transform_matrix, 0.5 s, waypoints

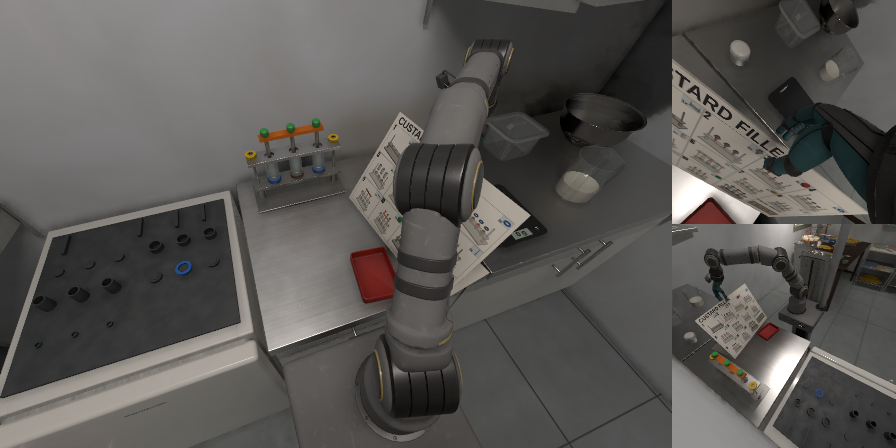R 435 -306 263, -3 40 -91, 6 -91 -40, 36, tips 12 15 105, 20 64 106, 6 64 105. Base. Head -19 52. Camera 11 133 691, 59 -21 -78, -33 -94 0
matrix: 0.998 0.058 -0.025 0.435 0.063 -0.913 0.404 -0.306 0.000 -0.405 -0.914 0.263; gripper: 0.036; thumb: 0.012 0.015 0.105; index: 0.020 0.064 0.106; middle: 0.006 0.064 0.105
base: 0.000 0.000 0.000
head: -0.338 0.899

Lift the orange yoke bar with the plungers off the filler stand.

matrix: 0.974 0.214 -0.079 0.465 0.228 -0.913 0.337 -0.284 0.000 -0.346 -0.938 0.318; gripper: 0.046; thumb: 0.012 0.010 0.105; index: 0.020 0.069 0.106; middle: 0.005 0.069 0.105
